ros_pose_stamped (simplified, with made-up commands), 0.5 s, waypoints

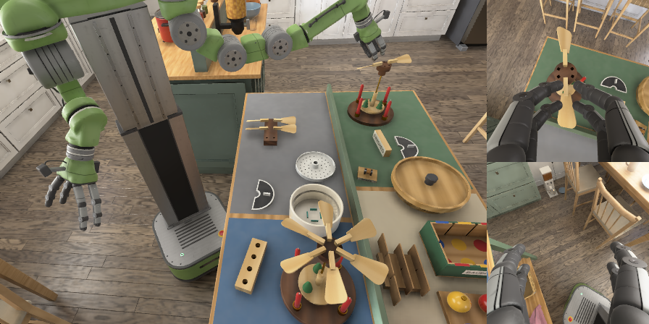R 391 -299 276, 31 -53 -79, -87 -50 0, 126, tips 18 -74 147, 18 74 147, -18 74 147, -18 -74 147. L 274 898 312, 18 50 -85, 95 -32 2, 14, tips 18 15 147, 18 -15 147, -18 -16 147, -18 16 147. Base. Camera 981 -70 839, -64 29 -71, 49 87 -8
right_pose: {position: {x: 0.3913, y: -0.2988, z: 0.2756}, orientation: {x: 0.819, y: -0.472, z: 0.283, w: 0.163}}
right_gripper: {position: 0.1261}
right_thumb: {thumb_x: 0.0184, thumb_y: -0.0739, thumb_z: 0.1467}
right_index: {index_x: 0.0184, index_y: 0.0737, index_z: 0.1467}
right_middle: {middle_x: -0.0184, middle_y: 0.0737, middle_z: 0.1467}
right_ring: {ring_x: -0.0184, ring_y: -0.0737, ring_z: 0.1467}
left_pose: {position: {x: 0.2743, y: 0.8983, z: 0.3123}, orientation: {x: -0.781, y: -0.561, z: -0.228, w: 0.154}}
left_gripper: {position: 0.0145}
left_thumb: {thumb_x: 0.0184, thumb_y: 0.0154, thumb_z: 0.1469}
left_index: {index_x: 0.0184, index_y: -0.0151, index_z: 0.1466}
left_middle: {middle_x: -0.0184, middle_y: -0.0162, middle_z: 0.1467}
left_ring: {ring_x: -0.0184, ring_y: 0.0158, ring_z: 0.1467}
base: {forward: 0.0000, left: 0.0000, turn_left: 0.000}

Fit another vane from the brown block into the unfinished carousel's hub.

right_pose: {position: {x: 0.3909, y: -0.2990, z: 0.2755}, orientation: {x: 0.819, y: -0.472, z: 0.283, w: 0.162}}
right_middle: {middle_x: -0.0184, middle_y: 0.0736, middle_z: 0.1467}
left_pose: {position: {x: 0.2357, y: 0.7313, z: 0.2401}, orientation: {x: -0.824, y: -0.489, z: -0.249, w: 0.143}}
left_gripper: {position: 0.0146}
left_thumb: {thumb_x: 0.0184, thumb_y: 0.0156, thumb_z: 0.1470}
left_index: {index_x: 0.0184, index_y: -0.0152, index_z: 0.1467}
left_middle: {middle_x: -0.0184, middle_y: -0.0158, middle_z: 0.1469}
left_ring: {ring_x: -0.0184, ring_y: 0.0154, ring_z: 0.1469}
